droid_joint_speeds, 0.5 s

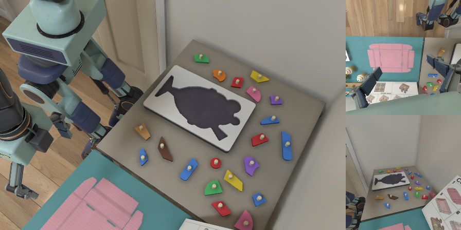R joints 87 28 33 98 -17 59 -49, 260 -440 1016, 0 0 -100, 0 100 0, 138. Torso joints 369. Base. Camera 599 -587 1634, -16 49 -86, 95 31 0

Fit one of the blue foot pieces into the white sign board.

[0.00, 0.00, 0.00, 0.00, 0.00, 0.00, 0.00, 0.00, 0.000, 0.073, -0.061, 0.000]
